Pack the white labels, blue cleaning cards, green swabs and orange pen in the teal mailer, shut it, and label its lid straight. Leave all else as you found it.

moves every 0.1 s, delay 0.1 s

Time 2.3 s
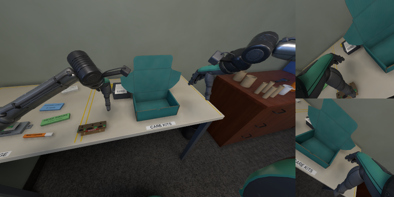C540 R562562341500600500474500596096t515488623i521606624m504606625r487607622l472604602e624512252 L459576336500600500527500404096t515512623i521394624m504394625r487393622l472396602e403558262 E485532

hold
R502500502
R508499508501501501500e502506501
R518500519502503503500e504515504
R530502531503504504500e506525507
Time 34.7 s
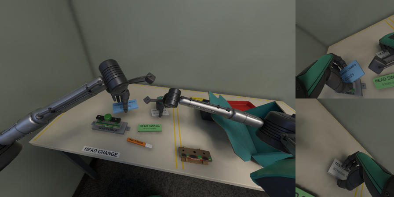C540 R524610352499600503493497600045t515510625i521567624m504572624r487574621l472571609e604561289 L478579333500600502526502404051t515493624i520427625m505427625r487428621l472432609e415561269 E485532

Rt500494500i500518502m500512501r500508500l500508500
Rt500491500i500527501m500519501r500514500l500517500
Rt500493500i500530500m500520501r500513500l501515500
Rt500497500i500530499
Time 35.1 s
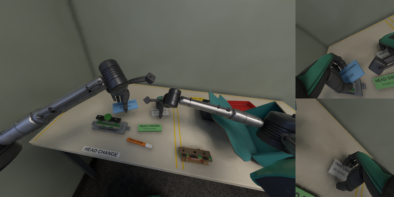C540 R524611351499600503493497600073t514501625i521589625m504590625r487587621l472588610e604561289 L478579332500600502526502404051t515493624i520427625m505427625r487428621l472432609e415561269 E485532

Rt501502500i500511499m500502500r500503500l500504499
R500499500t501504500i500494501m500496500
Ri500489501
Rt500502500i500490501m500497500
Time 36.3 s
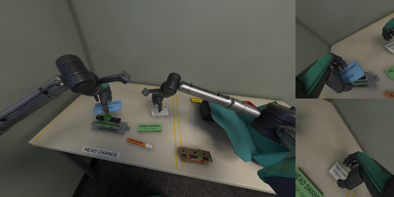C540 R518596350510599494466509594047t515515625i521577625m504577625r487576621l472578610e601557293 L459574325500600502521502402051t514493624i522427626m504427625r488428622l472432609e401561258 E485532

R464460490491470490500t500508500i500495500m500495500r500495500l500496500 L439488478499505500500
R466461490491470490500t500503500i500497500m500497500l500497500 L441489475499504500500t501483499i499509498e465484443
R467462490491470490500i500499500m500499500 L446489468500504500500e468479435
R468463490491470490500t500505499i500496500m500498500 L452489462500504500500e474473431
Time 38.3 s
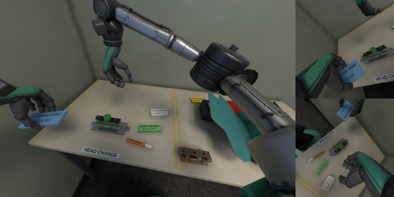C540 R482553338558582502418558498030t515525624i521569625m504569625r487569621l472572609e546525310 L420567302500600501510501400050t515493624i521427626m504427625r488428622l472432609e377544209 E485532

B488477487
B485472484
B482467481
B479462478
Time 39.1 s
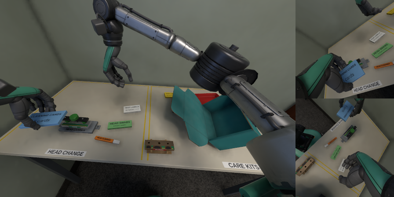C540 R482553338557582502418557498030t515525624i521569625m504569625r487569621l472572609e547524310 L419567302500600501510501400050t515493624i521427626m504427625r488428622l472432609e377544209 E485532

B470447469
B469446468
B469445467
Lt500482499 B469444467
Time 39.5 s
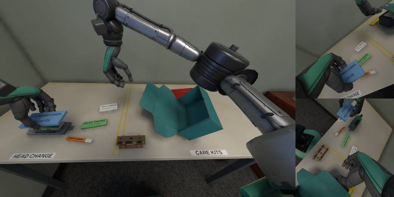C540 R482553338557582502418557498030t515525624i521569625m504569625r487569621l472572609e546524310 L419567302500600501510501400050t515493624i521427626m504427625r488428622l472432609e377544209 E485532

B469444468
B469446469
B470448469
B472450470
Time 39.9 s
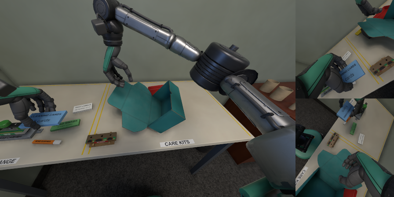C540 R482553338557582501418557498030t515525624i521569625m504569625r487569621l472572609e542525311 L419566302500600501510501400050t515493624i521427626m504427625r488428622l472432609e373544208 E485532

B474452472
L499500500 B476456475
B477460477
B480464479
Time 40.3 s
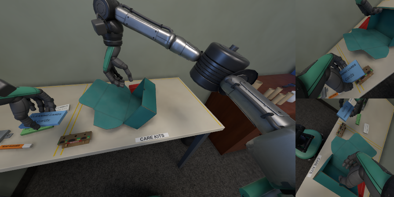C540 R482553338557582502418557498030t515525624i521569625m504569625r487569621l472572609e543525310 L419566302500600501510501400050t515493624i521427626m504427625r488428622l472432609e374544209 E485532

B483469482
B486474485
B489479488
B492485491
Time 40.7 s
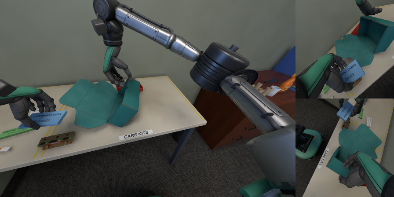C540 R482553338557582502418557498030t515525624i521569625m504569625r487569621l472572609e546525310 L419566302500600501510501400050t515493624i521427626m504427625r488428622l472432609e376544209 E485532

B495491495
hold
hold
hold
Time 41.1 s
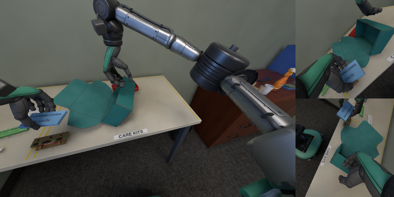C540 R482553338557582502418557498030t515525624i521569625m504569625r487569621l472572609e546525310 L419566302500600501510501400050t515493624i521427626m504427625r488428622l472432609e377544209 E485532

hold
hold
hold
hold
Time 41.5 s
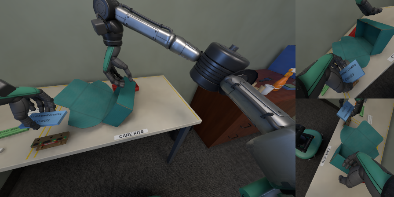C540 R482553338557582502418557498030t515525624i521569625m504569625r487569621l472572609e546525310 L419566302500600501510501400050t515493624i521427626m504427625r488428622l472432609e377544209 E485532

hold
R487511505e488497498 L492492499t499482499
R475522511500499500500e475497495 L484483498t499480498i500510498m500507497
R463532516 L479478498
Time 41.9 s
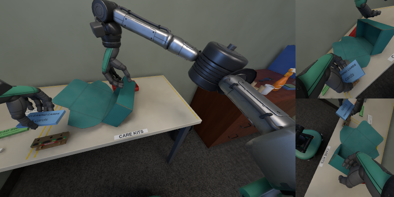C540 R477557340557582501418558498030t515524624i521569625m504569625r487569621l472572609e541524309 L416563302500600501510501400050t515493624i521427626m504427625r488428622l472432609e376543208 E485532

R461534517500499500500 L478478497
R474531513 L479479498
R493523508 L482481498
R510517504 L491488498
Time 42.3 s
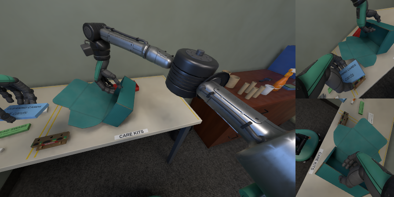C540 R467568345558581501419558497030t515524624i521569625m504569625r487569621l472572609e529527305 L409556301500600501510501400050t514493624i521427626m504427625r488428622l472432609e377540206 E485532

R518514502t500502500i500497500m500497500r500498500l500497500 L498495499
R521513501t500504500i500495500m500495500r500496500l500495500 Lt501480498
R518512500r500496500l500495500
R511508500t500504500i500495500m500495500r500496500l500495500
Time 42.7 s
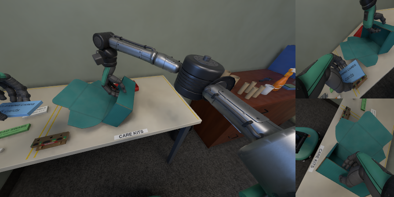C540 R474575346557582502418557497023t515527624i521565625m504565625r487566621l472568609e538532309 L407554301500600501510501400050t514493624i521427626m504427625r488428622l472432609e376540205 E485532

Rt500503500i500495500m500495500r500496500l500495500
Rt500503500i500495500m500495500r500496500l500495500
Rt499503500i500495500m500495500r500496500l501495500
Rt499504500i500495500m500495500r500496500l501495500
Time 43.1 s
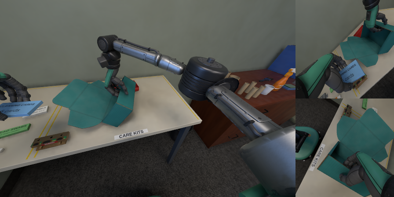C540 R475575346557582502418557497015t516530624i521560625m504560625r487562621l472563609e539532309 L407554301500600501510501400050t514493624i521427626m504427625r488428622l472432609e377540205 E485532

Rt500504500i500495500m500495500r500496500l500495500
Rt500504500i500494500m500495500r500496500l500495500
Rt500504500i500494500m500495500r500496500l500495500 Lt502480499i499510498
Rt500504500i500495500m500496500r500496500l500495500
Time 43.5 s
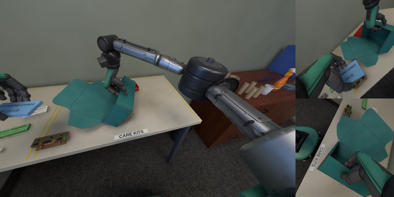C540 R475575346557582502418558497004t515535624i521554626m504554625r487557621l472557609e539532309 L407554301500600501510501400050t514493624i521427626m504427625r488428622l472432609e376540205 E485532

Rt500502499i500498499m500500499r500494500l500499500
Rt501508497i499496498m500499499r500492500l501499500
Rt502515494i499492496m500498498l501498499
R501499499t502517494m500497498r501498499l501498499
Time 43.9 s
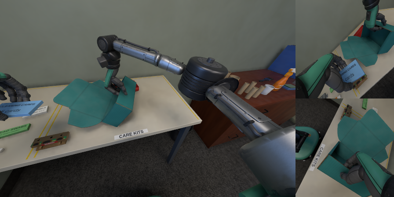C540 R475575346558582502418558497000t515536624i521551625m504552625r487551622l472555610e539532309 L407554301500600501510501400050t515493625i521427626m504427625r488428621l472432609e377540205 E485532

R502499500i500492497m500496499r501496498 L501500500
Rt501515495m500497499
R501500500r500497498
Rr501497498 L501499499
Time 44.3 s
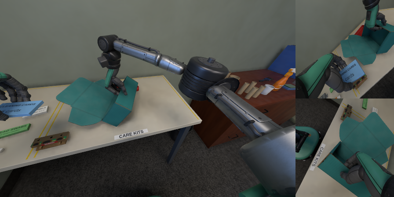C540 R475575346558582502418558497000t516538624i522551625m504551625r487551622l472554609e539532309 L407554301500600501510501400050t515493625i521427626m504427625r488428621l472432609e376540205 E485532

hold
R506501500500500503500
R517505501500500508500
R527509501500501512500e551510507
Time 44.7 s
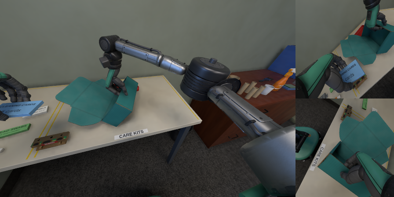C540 R477576346556583502417556497000t516537624i522551625m504551625r488551622l473554609e541533310 L408554301500600501510501400050t515493625i521427626m504427625r488428621l472432609e377540205 E485532

R531512500500502514500t500515495r500498499l499500500 Lt500480498r499500500
R530515498500503515500
R527516496500506515500
R523518493500509514500
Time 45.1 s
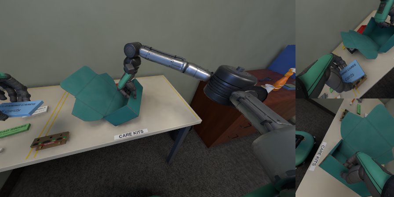C540 R487581345538592501408538500000t516538624i522551625m504551625r488551621l472553609e562538311 L408554301500600501510501400050t515493624i521427626m504427625r487428622l472432609e376540205 E485532

R519518490500512513500
R514517487501514511500
R509516486501516509500
R504514486501517507500
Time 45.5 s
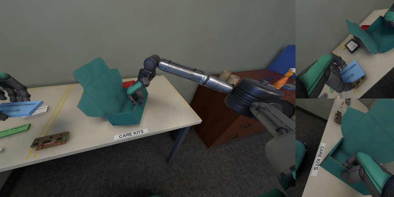C540 R494589340520598497404520519000t515538624i522551625m504551625r488551621l472554609e584546305 L408554301500600501510501400050t515493624i521427626m504427625r487428622l472432609e376540205 E485532

R500512486501518506500
R496510486502518505500
R493508487502518504500e507500496
R490507487501518503500
